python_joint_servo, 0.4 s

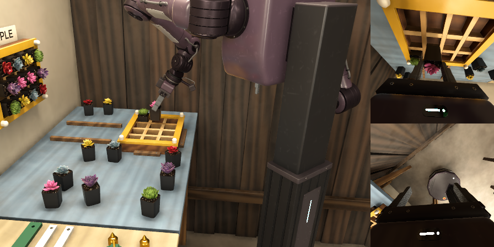R joints -29 6 10 141 24 -114 41, 277 -304 972, 0 0 -100, -93 -36 0, 110. L joints 94 8 -124 90 -76 -18 -136, 505 123 931, 32 37 -87, -76 65 0, 45. Torso joints 829. Base. Camera -611 787 1411, 74 -54 -40, -58 -81 2
right.servo_j([-0.510, 0.105, 0.171, 2.460, 0.424, -1.996, 0.711])
right.gripper.move(0.110)
left.servo_j([1.647, 0.138, -2.173, 1.573, -1.328, -0.314, -2.375])
left.gripper.move(0.045)
torso.move(0.829)
base.move(0.000, 0.000, 0.000)

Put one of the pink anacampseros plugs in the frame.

left.servo_j([1.633, 0.133, -2.181, 1.557, -1.316, -0.322, -2.381])
left.gripper.move(0.043)
